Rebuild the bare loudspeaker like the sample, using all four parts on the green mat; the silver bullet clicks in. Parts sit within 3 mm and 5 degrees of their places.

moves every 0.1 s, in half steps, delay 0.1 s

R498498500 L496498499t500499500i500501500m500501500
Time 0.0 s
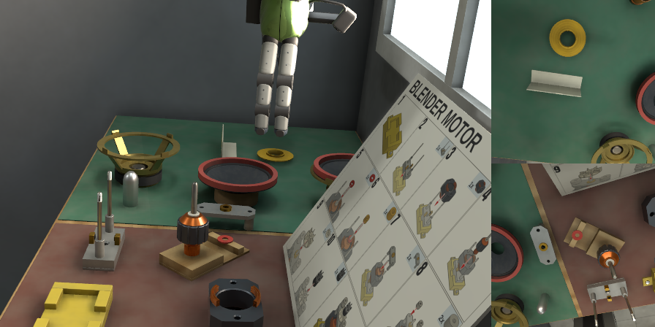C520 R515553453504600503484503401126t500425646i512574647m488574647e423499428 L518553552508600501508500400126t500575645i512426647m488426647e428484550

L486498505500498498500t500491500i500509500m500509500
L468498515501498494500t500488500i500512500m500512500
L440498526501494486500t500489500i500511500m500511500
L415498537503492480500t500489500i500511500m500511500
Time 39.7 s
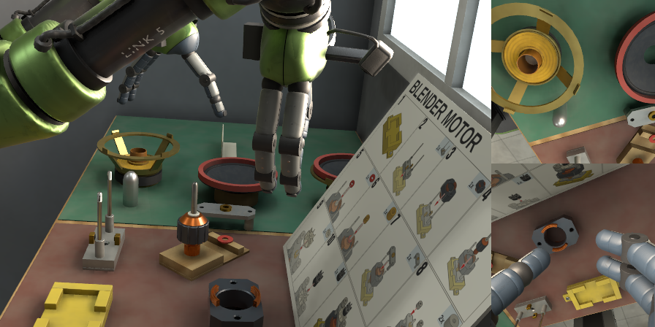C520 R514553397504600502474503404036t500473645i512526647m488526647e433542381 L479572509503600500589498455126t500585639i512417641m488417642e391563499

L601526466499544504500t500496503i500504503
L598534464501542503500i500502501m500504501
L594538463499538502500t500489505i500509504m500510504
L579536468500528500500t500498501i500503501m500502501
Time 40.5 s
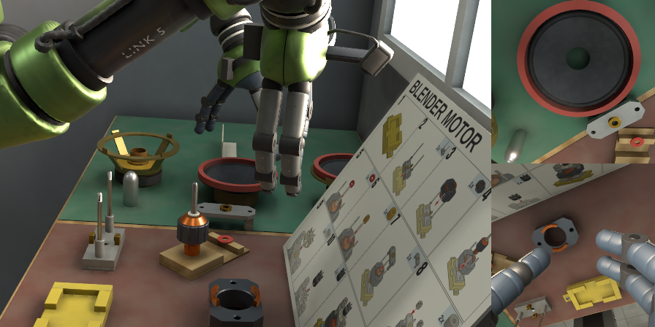C520 R514553397504600502474503404036t500473645i512526647m488526647e433542381 L503581500499600500571501430126t500580643i512422644m488422644e411556500

hold
hold
L500520500
L500542500498500499500
L500554500
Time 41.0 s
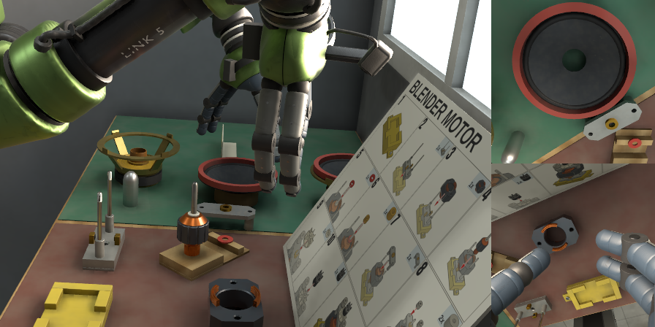C520 R514553397504600502474503404036t500473645i512526647m488526647e433542381 L504583500499600500571501430126t500580643i512421644m488421644e411556500

L499552502
L497546501
L497540501
L497526501
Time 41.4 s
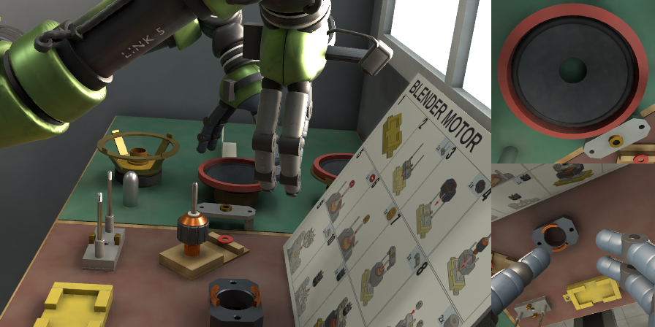C520 R514553397504600502474503404036t500473645i512526647m488526647e433542381 L504590500500600500571500430126t500580643i512421644m488421644e409557500

hold
L498504499
hold
hold
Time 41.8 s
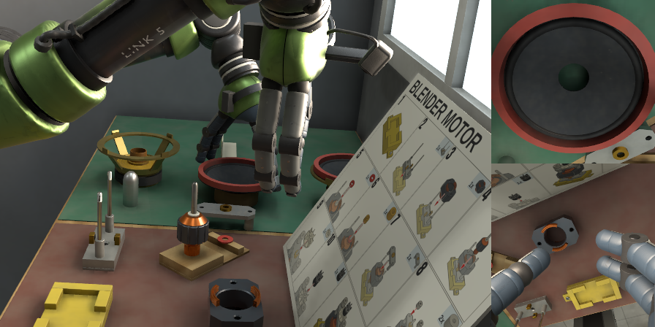C520 R514553397504600502474503404036t500473645i512526647m488526647e433542381 L504594500500600500571500430126t500580643i512421644m488421644e408557500

hold
Lt500497502i500505503m500504503
Li500506503m500505503
Lt500496502i500506502m500507502
Lt500495502i500506501m500507501
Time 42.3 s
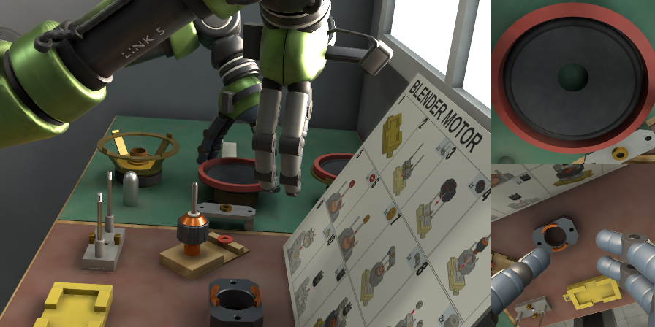C520 R514553397504600502474503404036t500473645i512526647m488526647e433542381 L504594500500600500571500430126t500577644i512425646m488425646e408557500

Li500505500
Lt500494501i500505500m500504500
Lt500499500i500505500m500499500
Lt500498501i500502501m500502501
Lt500494503i500504502m500505502
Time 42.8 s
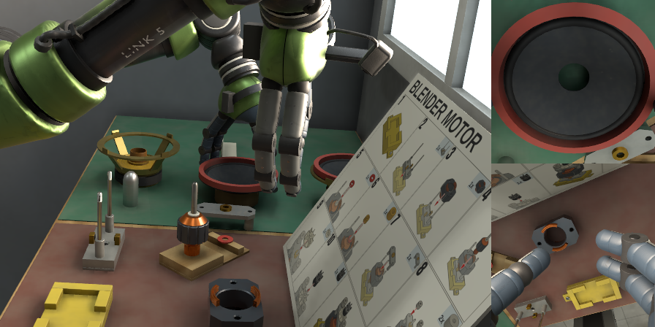C520 R514553397504600502474503404036t500473645i512526647m488526647e433542381 L504594500500600500571500430126t500574645i512431646m488430647e408557500

Lt500492503
Li500506502m500505501
L497492501
L497484501
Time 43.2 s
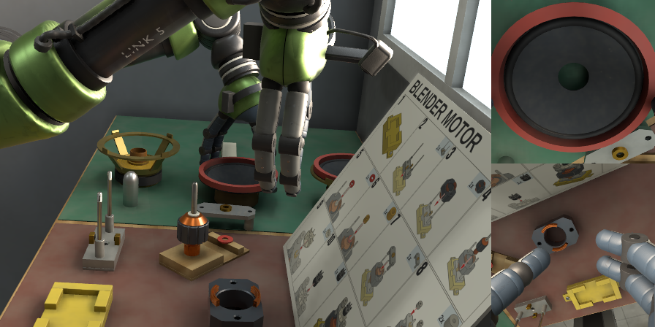C520 R514553397504600502474503404036t500473645i512526647m488526647e433542381 L504594500500600500571500430124t500572646i512431647m488431647e408557500

L497468501
L494452501501498498500
L483430503501492498500
L468414508500484500500
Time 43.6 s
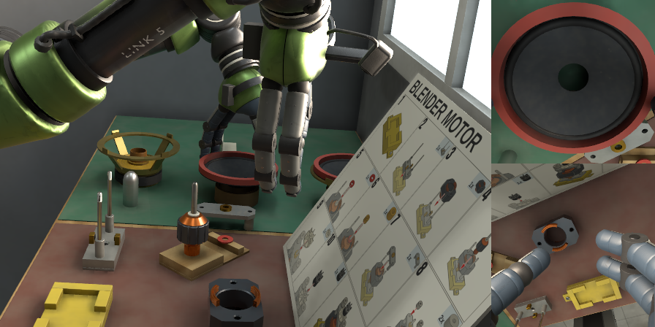C520 R514553397504600502474503404036t500473645i512526647m488526647e433542381 L504590500500600500571500430123t500572646i512431647m488431647e408557500

L443414518500474500500
L420422524500466500500
L401446531500460500500
L390466533499458502500
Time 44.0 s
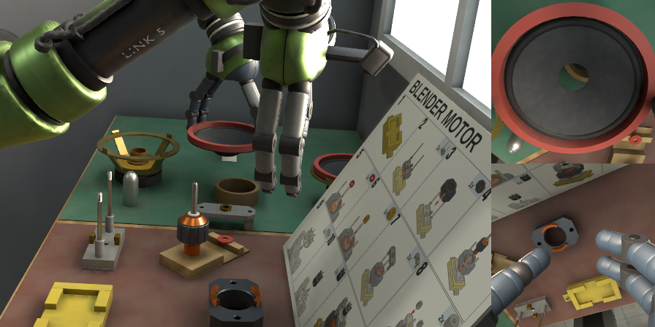C520 R514553397504600502474503404036t500473645i512526647m488526647e433542381 L495576503501600500581499441123t500572646i512431647m488431647e402560500

L383486536499456502500
L380498536499456502500
L383508536500460500500
L390514533500466500500
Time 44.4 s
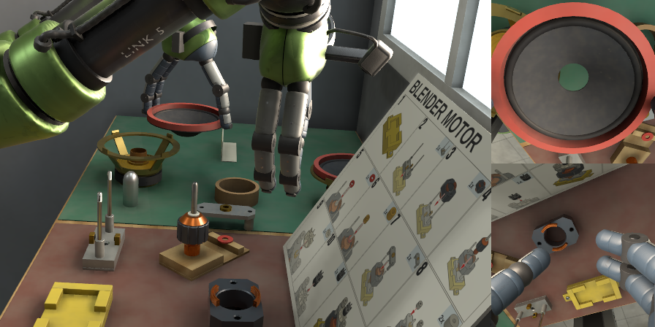C520 R514553397504600502474503404036t500473645i512526647m488526647e433542381 L479573508501600500591499459123t500572646i512431647m488431647e391563499

L410520527502476501500
L432522520502484501500
L458516513
Lt500495502m500506502
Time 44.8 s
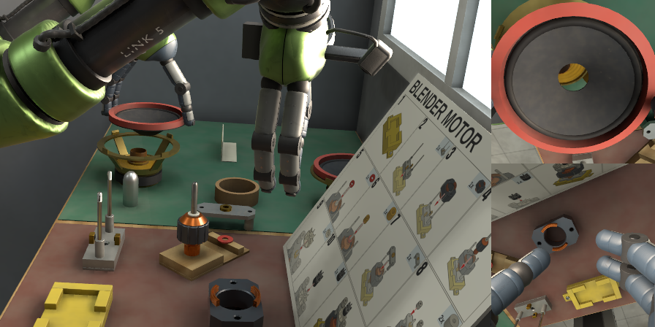C520 R514553397504600502474503404036t500473645i512526647m488526647e433542381 L464576513501600500597499474123t500572646i512431647m488431647e376566496

hold
hold
hold
L497512498
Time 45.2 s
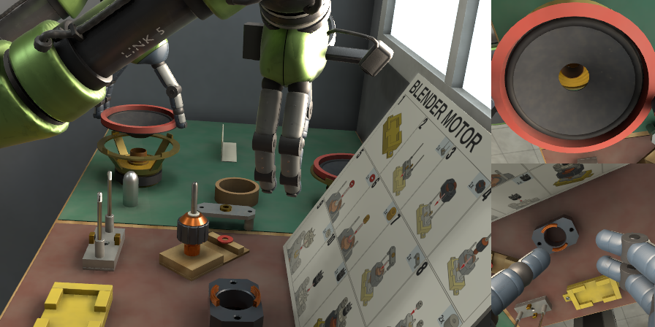C520 R514553397504600502474503404036t500473645i512526647m488526647e433542381 L462577514501600500597499476123t500572646i512432647m488432647e373566495

L497522498
L495532497
L497530498
L497522498
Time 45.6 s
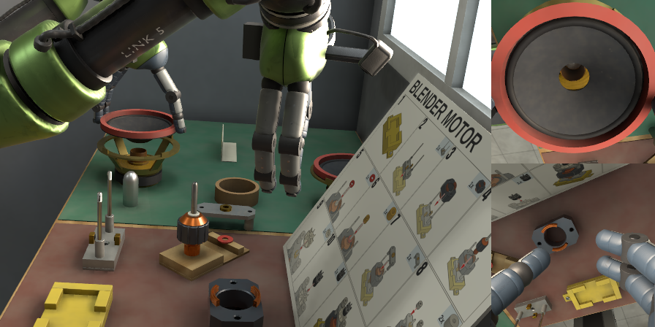C520 R514553397504600502474503404036t500473645i512526647m488526647e433542381 L461581514501600500597499476123t500572646i512432647m488432647e371566494

hold
hold
L497500501
hold
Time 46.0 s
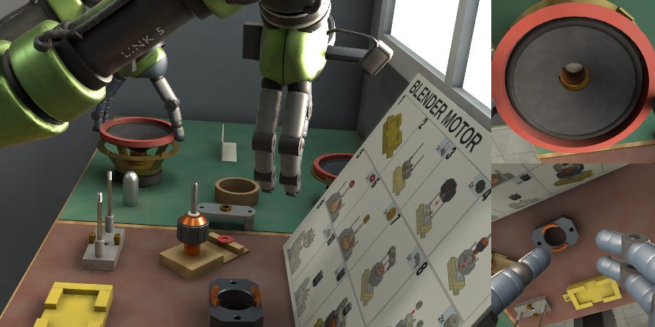C520 R514553397504600502474503404036t500473645i512526647m488526647e433542381 L461583513501600500597499476123t500572646i512432647m488432647e370566494

hold
L499500502
hold
L499502502
hold
L498506499
L498508499
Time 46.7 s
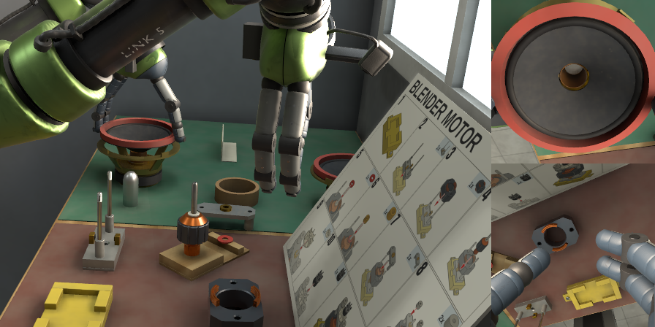C520 R514553397504600502474503404036t500473645i512526647m488526647e433542381 L461583514501600500597499476123t500572646i512432647m488432647e370566494

L498510499
L498508499
hold
hold
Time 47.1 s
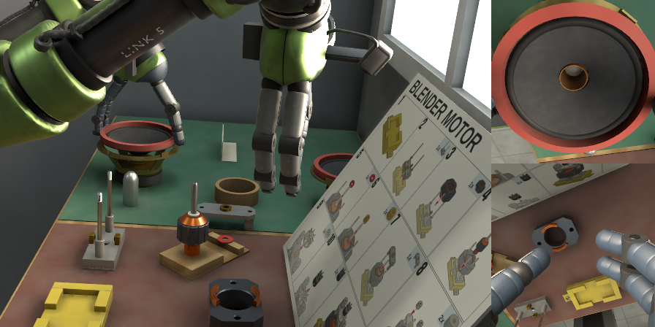C520 R514553397504600502474503404036t500473645i512526647m488526647e433542381 L461585514501600500597499476123t500572646i512432647m488432647e369566494

L497500501
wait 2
L498506499
L498512499
L498514499
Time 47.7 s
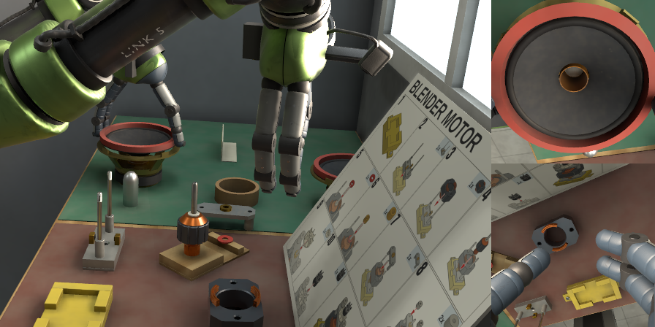C520 R514553397504600502474503404036t500473645i512526647m488526647e433542381 L461586514501600500597499476123t500572646i512432647m488432647e369566494

Lt500496501i500504501m500504501
Lt500499500i500501500m500501500
Lt500501500i500499500m500499500
Lt500502500i500498500m500498500
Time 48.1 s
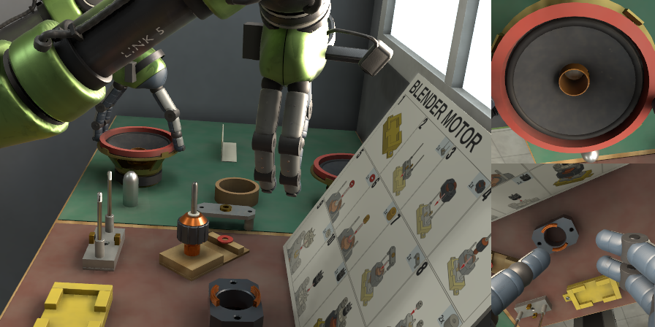C520 R514553397504600502474503404036t500473645i512526647m488526647e433542381 L461587514500600500597500476124t500573646i512432647m488432647e368566493

L499500502t500503499i500497500m500497500
Lt500504498i500496499m500496499
Lt500502499i500495499m500496499
L498500499i500496499m500496499
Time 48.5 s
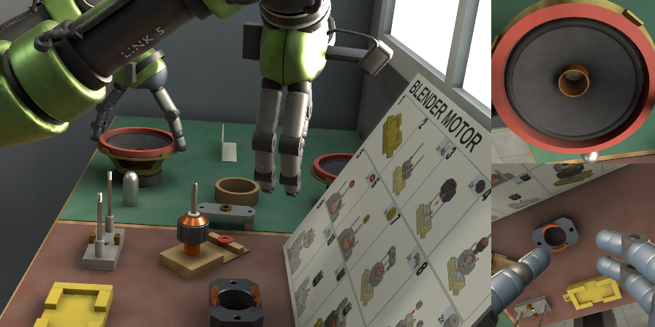C520 R514553397504600502474503404036t500473645i512526647m488526647e433542381 L461588514501600500597499476126t500576645i512428647m488428647e368566493

Lt500501500i500497499m500497499
Lm500498499
L498496499
L497482501
L497464501
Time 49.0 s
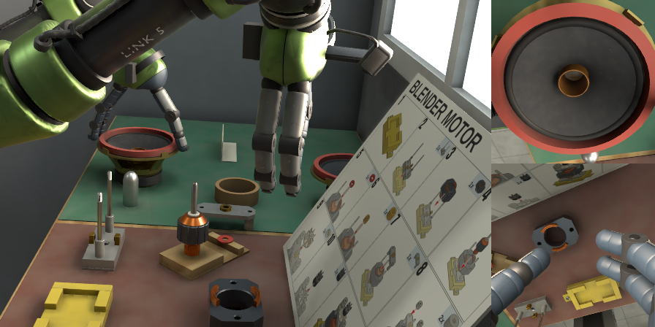C520 R514553397504600502474503404036t500473645i512526647m488526647e433542381 L461588514501600500597499476126t500578644i512424645m488424645e368566493

L497442501
L498426499
L498424499
L500432500
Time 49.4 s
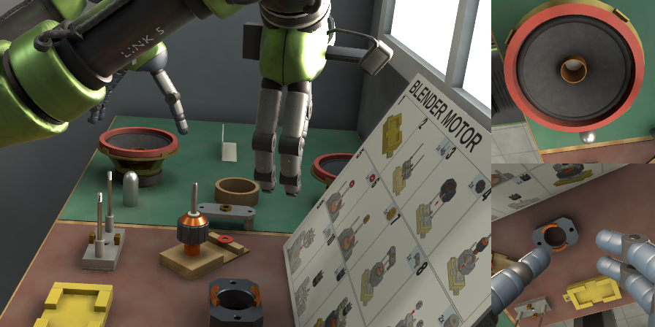C520 R514553397504600502474503404036t500473645i512526647m488526647e433542381 L461577514501600500597499476126t500578644i512424645m488423645e373566495

L497454501
hold
hold
hold
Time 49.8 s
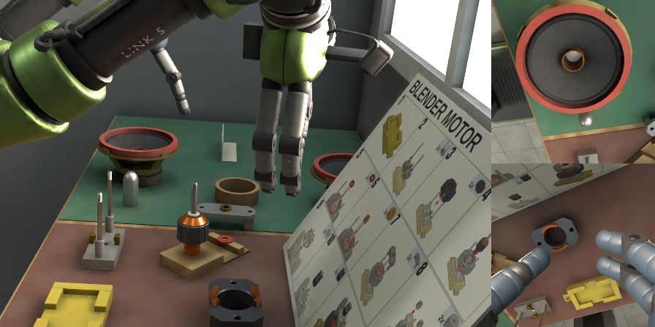C520 R514553397504600502474503404036t500473645i512526647m488526647e433542381 L461572514501600500597499476126t500578644i512424645m488423645e376566496

hold
hold
R490504519501494498500 L503490517502508497500
R480510542502488497500 L508482532506514494500
R467516572502478494500 L514474552511524491500
